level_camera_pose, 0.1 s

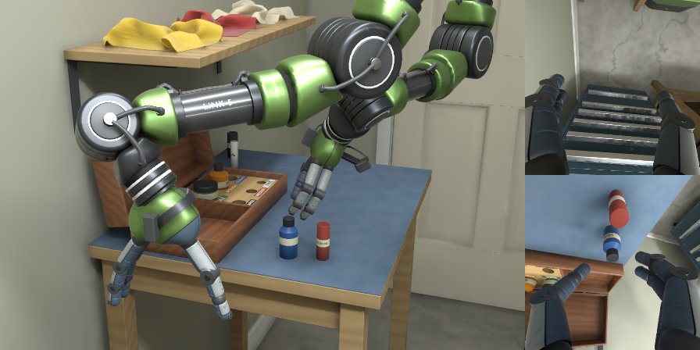R 65 447 1131, -44 90 -2, 4 0 -100, 64, tips 0 -41 145, 12 40 147, -12 40 147. L -122 434 752, 0 100 0, 95 0 -31, 126, tips 0 75 145, 12 -74 147, -12 -74 147. Base. Camera 559, 0 33 94, 100 0 0
R516612533456590498504500400064t500500500i500500500m500500500 L470609438500600500595500469126t500500500i500500500m500500500 B500500500

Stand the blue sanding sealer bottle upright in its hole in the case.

R516613533456590498504500400062t500502500i500498500m500498500
